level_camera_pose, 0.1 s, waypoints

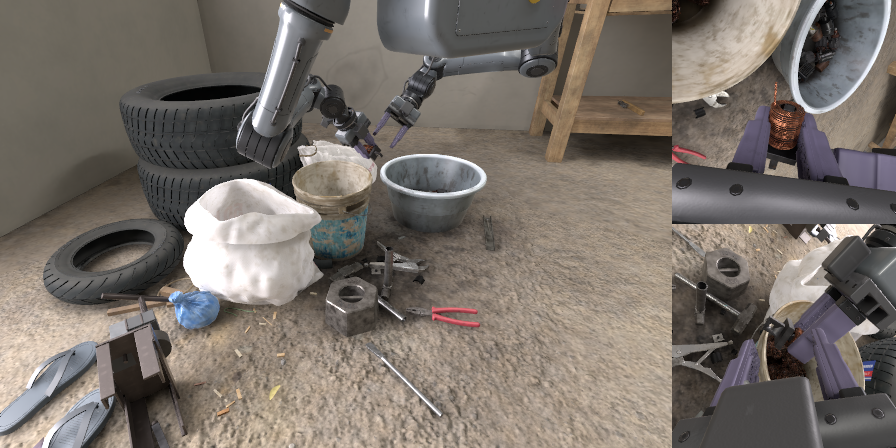R 138 350 1080, -59 61 -53, -79 -58 21, 54. L 88 386 1075, 51 79 34, 59 -61 53, 29. Base. Camera 777, -2 52 86, 100 4 0
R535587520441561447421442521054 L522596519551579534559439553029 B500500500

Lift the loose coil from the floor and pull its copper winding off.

R535587520441561448437425483054 L522597519552579533559439553000
